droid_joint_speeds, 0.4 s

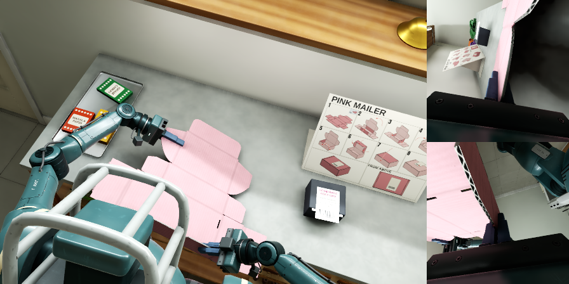R joints 47 74 -83 132 111 -32 -62, 264 -102 116, -5 84 -55, -100 -1 8, 3. L joints 60 29 -71 50 140 -66 -2, 581 92 107, 3 -93 -37, -8 37 -93, 3. Torso joints 423. Base. Camera -66 -159 1186, 54 11 -84, 31 -95 7

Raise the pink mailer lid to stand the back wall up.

[0.14, -0.12, -0.14, 0.01, -0.42, -0.01, 0.44, 1.00, -0.08, 0.06, 0.23, 0.22, -0.04, 0.01, -0.62, 0.99, 0.000, 0.000, 0.000, 0.000]
